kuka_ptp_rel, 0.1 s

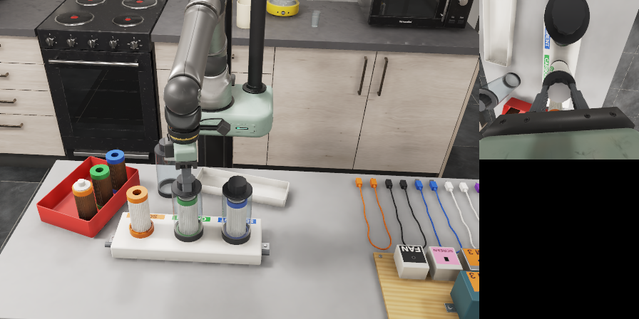R joints -7 37 -10 73 6 70 75, 650 7 209, 0 0 -100, 98 20 0, 42. Torso joints 580. Base. Camera 1514 161 911, -81 -3 -59, -5 100 2

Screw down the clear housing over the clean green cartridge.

PTP_REL {A1 -1.45, A2 0.28, A3 -2.46, A4 -0.07, A5 1.65, A6 0.21, A7 10.50}
GRIP(31.9)
